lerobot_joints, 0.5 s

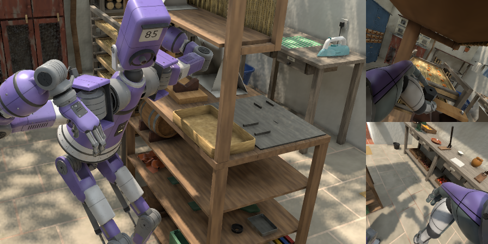R joints 126 116 -47 128 -58 98 -157, 239 -367 258, -18 18 -97, 98 5 -17, 80, tips 15 -1 124, 21 95 125, 4 94 125, -12 95 122. L joints 106 82 87 102 -28 -65 2, -282 702 296, 0 89 -46, 98 -10 -19, 26, tips 16 -19 124, 15 -76 125, 7 -44 66, -10 -41 59. Torso joints 363. Base. Camera 1037 -1126 864, -48 76 -44, 83 55 5
{"right_j1.pos": 126.0, "right_j2.pos": 116.1, "right_j3.pos": -46.8, "right_j4.pos": 127.9, "right_j5.pos": -58.1, "right_j6.pos": 98.4, "right_j7.pos": -156.5, "right_grip.pos": 84, "right_thumb_x.pos": 15.1, "right_thumb_y.pos": -0.9, "right_thumb_z.pos": 124.5, "right_index_x.pos": 20.8, "right_index_y.pos": 94.5, "right_index_z.pos": 125.4, "right_middle_x.pos": 4.0, "right_middle_y.pos": 94.2, "right_middle_z.pos": 125.4, "right_ring_x.pos": -12.4, "right_ring_y.pos": 95.4, "right_ring_z.pos": 121.7, "left_j1.pos": 105.7, "left_j2.pos": 82.2, "left_j3.pos": 87.3, "left_j4.pos": 102.2, "left_j5.pos": -28.2, "left_j6.pos": -65.3, "left_j7.pos": 1.7, "left_grip.pos": 27, "left_thumb_x.pos": 15.7, "left_thumb_y.pos": -19.1, "left_thumb_z.pos": 124.1, "left_index_x.pos": 14.7, "left_index_y.pos": -76.0, "left_index_z.pos": 125.2, "left_middle_x.pos": 6.8, "left_middle_y.pos": -43.6, "left_middle_z.pos": 66.4, "left_ring_x.pos": -10.2, "left_ring_y.pos": -41.0, "left_ring_z.pos": 58.9, "t1.pos": 363.4, "forward.pos": 0.0, "left.pos": 0.0, "turn_left.pos": 0.0}

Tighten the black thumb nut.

{"right_j1.pos": 126.0, "right_j2.pos": 116.2, "right_j3.pos": -46.9, "right_j4.pos": 127.9, "right_j5.pos": -58.0, "right_j6.pos": 98.4, "right_j7.pos": -156.6, "right_grip.pos": 84, "right_thumb_x.pos": 15.3, "right_thumb_y.pos": -0.9, "right_thumb_z.pos": 124.7, "right_index_x.pos": 21.1, "right_index_y.pos": 94.7, "right_index_z.pos": 125.6, "right_middle_x.pos": 4.0, "right_middle_y.pos": 94.1, "right_middle_z.pos": 125.4, "right_ring_x.pos": -12.5, "right_ring_y.pos": 95.2, "right_ring_z.pos": 121.7, "left_j1.pos": 107.4, "left_j2.pos": 70.2, "left_j3.pos": 82.3, "left_j4.pos": 96.5, "left_j5.pos": -73.0, "left_j6.pos": -36.0, "left_j7.pos": 49.0, "left_grip.pos": 20, "left_thumb_x.pos": 15.2, "left_thumb_y.pos": -21.5, "left_thumb_z.pos": 124.1, "left_index_x.pos": 15.5, "left_index_y.pos": -70.4, "left_index_z.pos": 125.4, "left_middle_x.pos": 5.8, "left_middle_y.pos": -44.0, "left_middle_z.pos": 74.1, "left_ring_x.pos": -10.2, "left_ring_y.pos": -40.1, "left_ring_z.pos": 65.9, "t1.pos": 363.4, "forward.pos": 0.0, "left.pos": 0.0, "turn_left.pos": 0.0}
